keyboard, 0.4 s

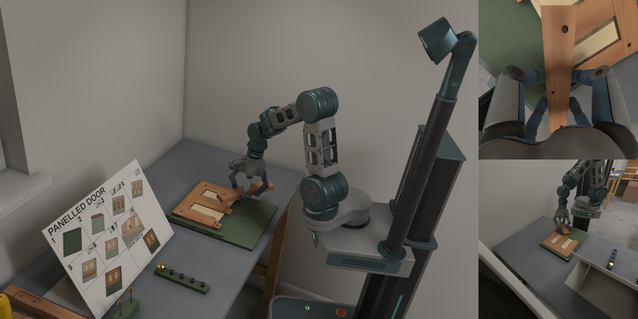R 120 962 1396, -8 100 5, 18 -3 98, 60, tips 0 -39 156, 40 0 157, 0 39 157, -40 0 157. Base. Camera 1850, 5 51 86, 100 -10 0

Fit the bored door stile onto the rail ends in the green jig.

> a15 f20 s57 k1 q25 l4 x15
